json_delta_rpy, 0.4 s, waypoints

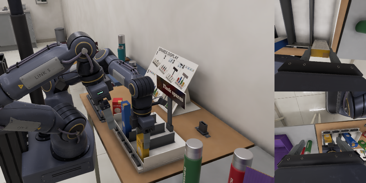R 164 -381 293, 20 0 -98, 0 100 0, 110. L 313 -323 109, 0 0 -100, 0 -100 0, 57. Base. Camera 13 -1000 667, 35 83 -43, 92 -40 -3

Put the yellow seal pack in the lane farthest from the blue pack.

{"right": {"position": {"x": -0.1, "y": -0.1, "z": 0.0}, "rotation": {"roll": -0.1, "pitch": 0.0, "yaw": 0.0}}, "left": {"position": {"x": -0.8, "y": 0.1, "z": -2.8}, "rotation": {"roll": 0.0, "pitch": 0.0, "yaw": 0.5}, "grip": 0.63}, "base": {"forward": -0.1, "left": -0.2, "turn_left": 0.0}}
